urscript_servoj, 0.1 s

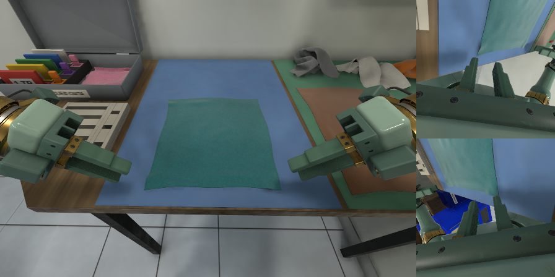R joints 92 71 -48 137 -85 79 41, 452 -150 57, 0 71 -71, 0 -71 -71, 26. L joints 91 70 -47 138 -87 78 43, 449 144 56, 0 -71 -70, 1 -70 71, 26. Torso joints 37. Base. Head 0 49. Camera 307 0 295, 66 0 -75, 0 -100 0
servoj([1.6127, 1.2418, -0.8453, 2.3893, -1.4912, 1.3770, 0.7080]) # right
rq_move(195) # right
servoj([1.5955, 1.2276, -0.8286, 2.4104, -1.5143, 1.3671, 0.7497]) # left
rq_move(195) # left
set_torso([0.037])
set_base([0.000, 0.000, 0.0000])
set_head([-0.0001, 0.8517])

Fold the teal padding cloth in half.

servoj([1.6391, 1.2431, -0.8250, 2.3762, -1.4660, 1.4136, 0.6994]) # right
servoj([1.6251, 1.2266, -0.8069, 2.3968, -1.4877, 1.4037, 0.7432]) # left
set_head([-0.0001, 0.8500])
